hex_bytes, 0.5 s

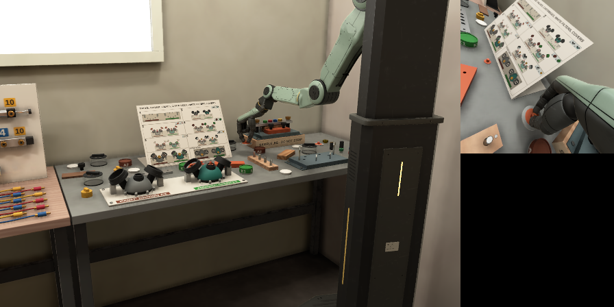R 80 493 1990, 0 100 0, -88 0 48, 0, tips 19 44 149, 21 71 150, 8 53 80, -13 49 71. Base. Camera 568, 0 27 96, 100 0 0

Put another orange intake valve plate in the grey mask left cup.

6BD98238A88F803AE9FFF800800800800800800800800800800800800800800800
